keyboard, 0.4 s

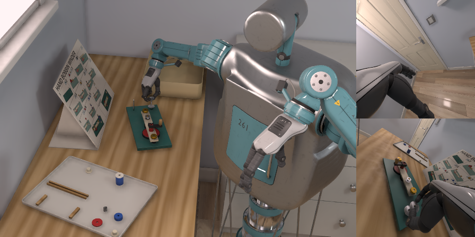R -57 1126 1841, 10 99 -6, -62 2 -78, 11, tips 17 28 107, 18 64 108, 6 44 66. L 215 684 839, 0 100 0, 76 0 65, 96, tips 15 12 123, 21 -106 124, 4 -106 125. Base. Camera 1188, 3 55 83, 100 -5 0

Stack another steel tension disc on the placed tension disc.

R> a2 f15 s2 x11
